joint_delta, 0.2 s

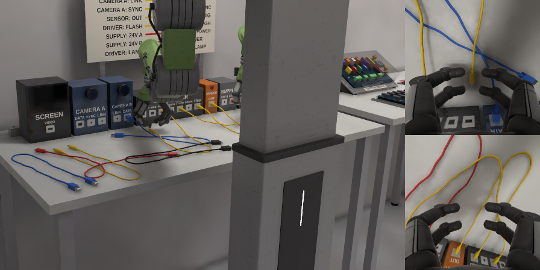R joints 23 -24 80 56 59 -146 -79, 439 -351 74, 0 0 -100, -42 91 0, 40, tips 18 -28 131, 18 28 130, -18 28 131, -18 -28 131. L joints -24 7 51 47 132 132 58, 524 -3 27, 0 0 -100, 14 99 0, 26, tips 18 22 130, 18 -20 130, -18 -20 130, -18 20 130. Torso joints 728. Base. Camera -963 904 551, 76 -57 -30, -60 -80 2

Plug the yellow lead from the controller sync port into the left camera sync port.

R500500501500500500500501t500500500i500500500m500500500r500500500 L502513468502522466520494t500496500i500503500m500503500r500497500 B500500500
